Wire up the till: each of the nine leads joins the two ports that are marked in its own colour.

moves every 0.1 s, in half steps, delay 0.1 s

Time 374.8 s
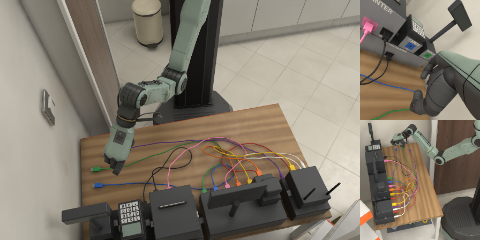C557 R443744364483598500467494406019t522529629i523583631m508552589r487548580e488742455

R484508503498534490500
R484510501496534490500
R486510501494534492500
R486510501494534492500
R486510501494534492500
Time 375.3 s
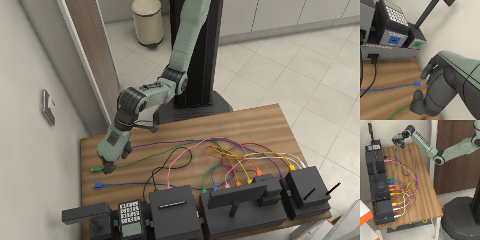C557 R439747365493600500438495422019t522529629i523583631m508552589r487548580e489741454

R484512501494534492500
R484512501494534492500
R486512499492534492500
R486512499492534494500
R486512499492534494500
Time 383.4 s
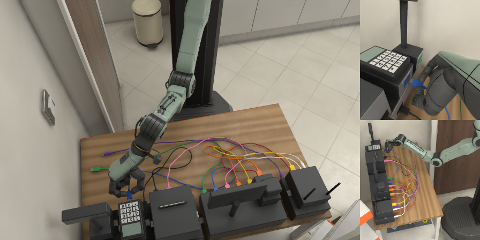C557 R451749336509589456403497475004t523539628i525570631m508554576r486552567e497738447

Rt502506498
R500502500500498498500
R502502498502492498500i501494497
R502500496502490498500
R500500494
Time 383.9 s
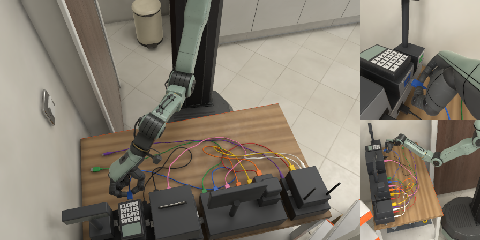C557 R452750336512589457404499471004t523539629i524570631m508554576r486552567e497738448

R500500492
R502498492
R502498492
R502500492
R502502494
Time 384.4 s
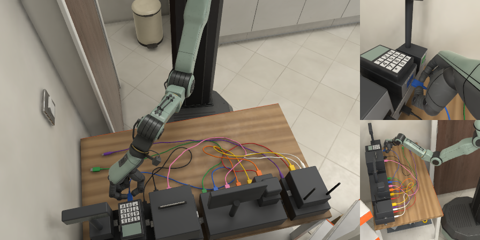C557 R452750334513589457405499470004t523539629i524570631m508554576r486552567e496736446

Rt501508497i501492496
R502502496t502509496i502491495
Rt502511495i502490494
Rt502512495i502488493
Rt503519491i504482489m500500501r500499501
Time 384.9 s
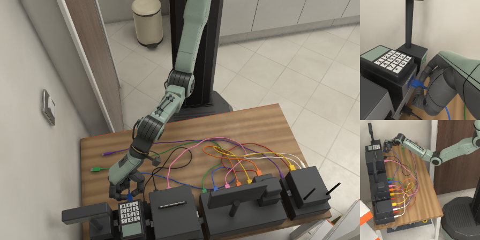C557 R452750334513589457405499470004t523539628i524570631m508554576r486552567e496736446

R502500496t504526486i505476484
R504500494
R508500492t505527485i506475483
R510500488m500500499
R509500486
R509502486
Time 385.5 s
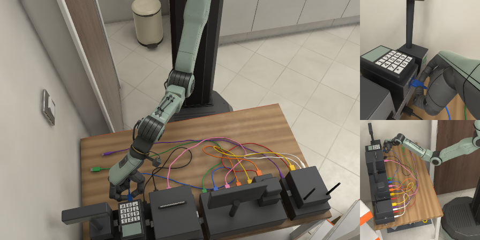C557 R452750333513589457405499470004t523539629i524570631m508554576r486551568e496735446

hold
R508500492500500500500
hold
hold
R504500496t502516493i503485492
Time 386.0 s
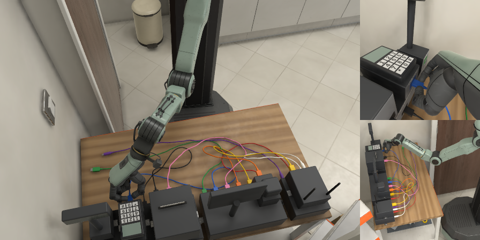C557 R452750332512589457404499471004t523540629i524570631m508554575r486551568e497735445

R500498500t500501499i500498499
Rt500499500i500501500
R500500500
Rt500499500i500501500
Rt500499500
Rt501497500i500502500
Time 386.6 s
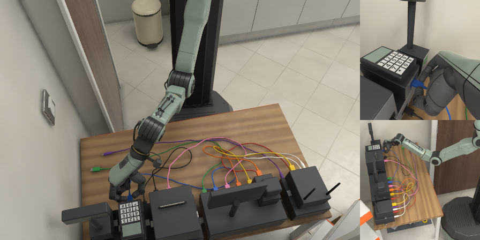C557 R452749332513589457405499470006t522538629i524572632m508554575r486551568e496735445

Ri500502499
hold
R500498504t499501500i499502500m500499506r500498505
R495486520t499502500i500501500m500499507r500499506
R486476541500502500500m500500507r501499506
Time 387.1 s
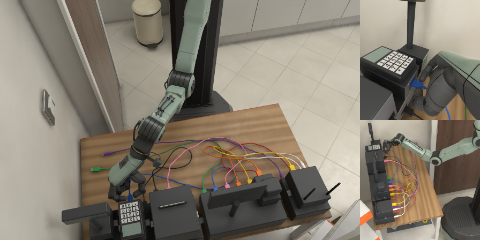C557 R452749333513589457405499470009t523536629i524575631m508553579r486550570e496735445

R476474559500514500500m500500507r501499506
R471482569500528500500m500499506r500499506
R471494569500534500500m500499505r500499504
R470502563502534500500
R472508557502536500500r500500501
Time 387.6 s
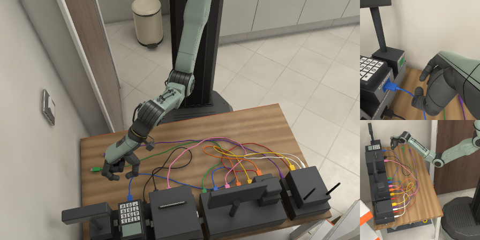C557 R445745350503589455400499490007t522537629i524575631m508552589r486549579e496741451

R472510553500536500500
R474516551502536500500
R476516549502536500500
R478518547500536500500
R478522545500536500500
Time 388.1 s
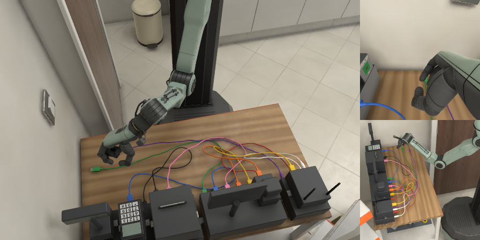C557 R437748364489589456403499524007t522537629i524575631m508552589r486549580e498745455

R478524543502536500500
R478526543502536500500
R478528545500534500500
R478532545500534500500
R478536545502536500500
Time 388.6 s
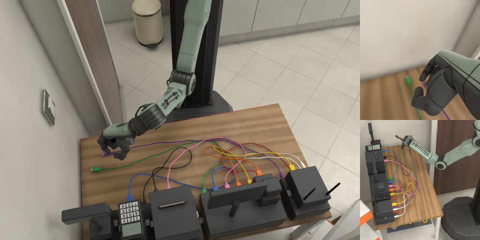C557 R430755377475589461416500554007t522537629i524575631m508552589r486549580e498746457

R480540543502536500500
R482546541500532500500
R483548537500528500500
R489546526500520500500
R495540516500514500500
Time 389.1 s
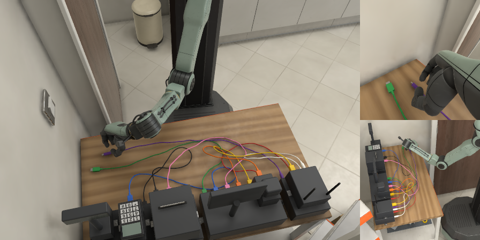C557 R425767388465589470436500577007t522537629i524575631m508552589r486549580e497748459

R498524508
hold
hold
hold
R494508496500512500500
R486516493500522500500
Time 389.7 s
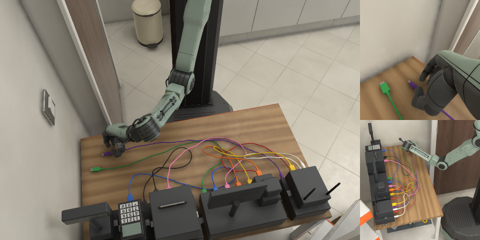C557 R424771390464589472439500579007t522537629i524575631m508552589r486549580e497749460

R488522492500524500500
R494526496500524500500
R498524498500514500500
R500520500500504498500
R500514502
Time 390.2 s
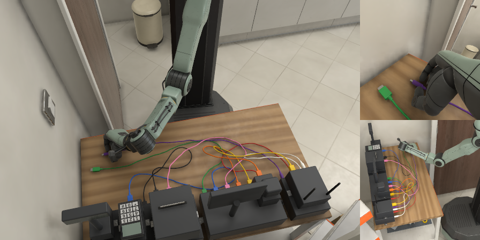C557 R422777389459589480456500590007t522537629i524575631m508552589r486549580e494742454

hold
hold
Rt499501500i500499500
Rt499504500i500495500
hold
R500506500i500496501
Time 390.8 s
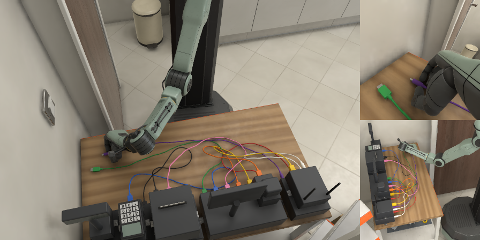C557 R422778389459589479456500590005t523538628i524573630m508552589r486549580e494742454

Rt499502501i500496501
Rt499502501i500495501
Rt499499500i500499500
Rt500502498i501497497m500500499r500500499
Rt500506497i501494496m500500496r500500496
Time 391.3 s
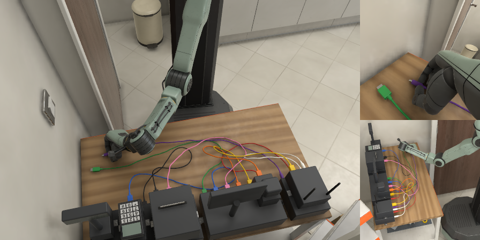C557 R422778389459589480456500590000t523541629i524568631m508552589r486549580e494742454

Rt501509496i502492495
Rm500500496r500500496
Rt501509497i502492496m500500496r500500497
Rm500500496r500500497
Rm500500496r500501497
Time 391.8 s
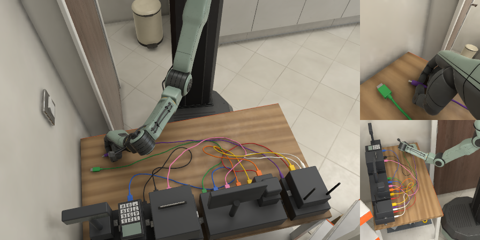C557 R422779389459589480456500590000t523542627i526567629m508552584r486549574e494742454

Rm500500496r500501497
R500502502
R502488502502490502500m500500497r500501497
R506470502502480502500
R516458501502474502500t501505498i500494497m500501498r500501497
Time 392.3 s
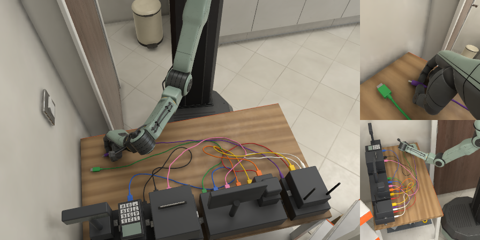C557 R422778389460589479453500588000t523543627i526567630m508553578r486550570e494743455

R524452503502468502500t501502500i499497499r500501498
R532454505502466502500t501503499i500496498m500501499r500501499
R538458503502464502500t501504499i500495498
R544460500502464502500t501506497i501494497
R548462498500464502500t501507497i501493497
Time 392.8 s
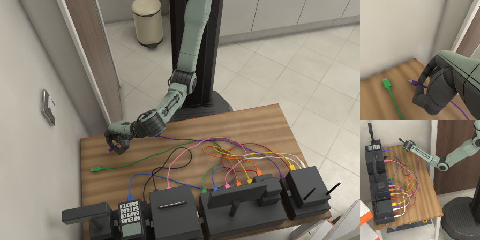C557 R429766389466589469429498571000t523542628i525567630m508554576r486552567e500751463

R550464496500466502500t502508497i502492496
R554466496502466502500t502509496i502492495
R558468492502464502500
R562470488500464502500t501510496i501490495
R565472485500464502500t502510496
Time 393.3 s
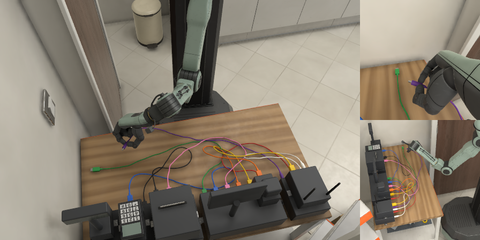C557 R444755388477589461410495543000t523543628i525567630m508554576r486552567e506756469

R569472481500466502500t502509497i501492496
R575474475500466500500t502510496i502491495
R579478469500464500500t502508496
R583482463500466502500t502509496
R584484457500468504500t502510495i502490494
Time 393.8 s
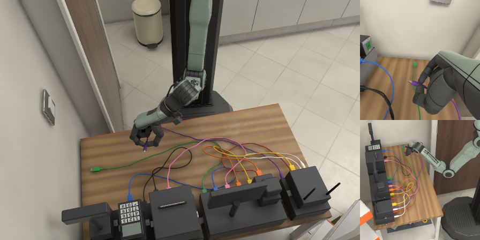C557 R465748381490589455401493510000t523543628i525567631m508554576r486552567e512758471

R580490447498472502500t502507497i501493496
R576498437498476502500t501506498i500494497
R567506427498480502500t502507497i501493496
R557510422498486504500t501506498i501494497
R543514422t502507497i502493496
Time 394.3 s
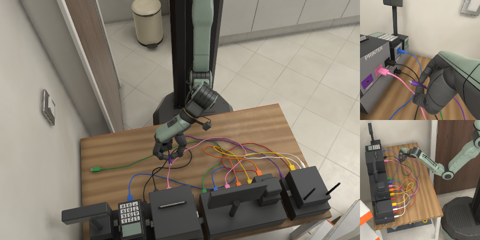C557 R487746365498588453402490485000t523543628i525567631m508554576r486552567e518756466

R529514427498498504500t502508496i501492495
R518512437498500504500t502509496i501491495
R510508452498502502500t502510495i502490494
R503504474
R500500492
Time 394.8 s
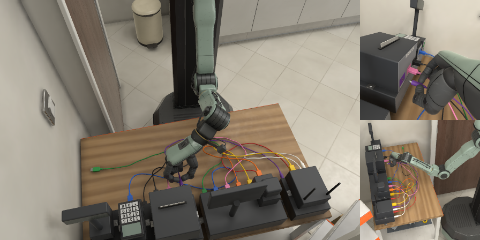C557 R494750347496588453402486483000t523543628i525567631m508554576r486552567e522749457

Rt502509496i501491495
Rt501505498i500494497
Rt501504498i500495497
hold
R500500500t502505498
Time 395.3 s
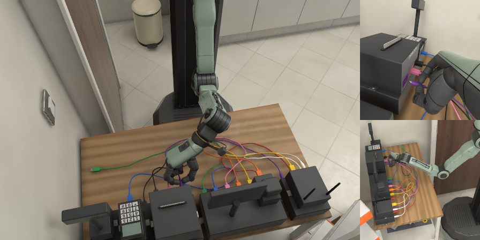C557 R494750346496588453402486483000t523543628i525567631m508554576r486552567e522749456

R500500496500498502500t502506498
R502500494500496502500
R502498494
R502498494
R502500492
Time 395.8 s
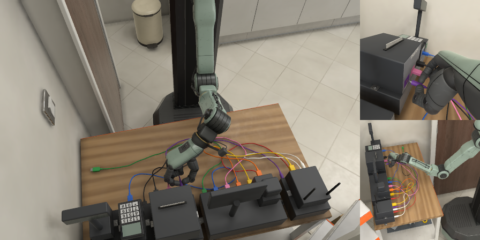C557 R495750345496588453403485482000t523543628i525567631m508554576r486552567e522748456

R502500492
R502500492
R502500494
Rt501507497i501493497
Rt502508496i502492496
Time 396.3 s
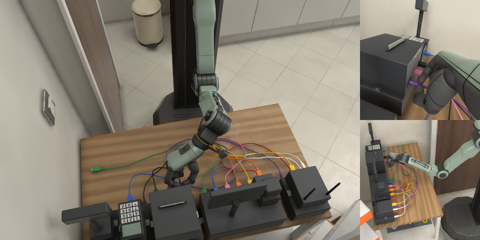C557 R495750343496588453403485482000t523543628i525567631m508554576r486552567e522747455

Rt502509496i502491495
Rt502511495i502490494
Rt502512494i502489493
Rt503519490i503482489m500500501r500500501
R500500496500498500500t504525484i505476483
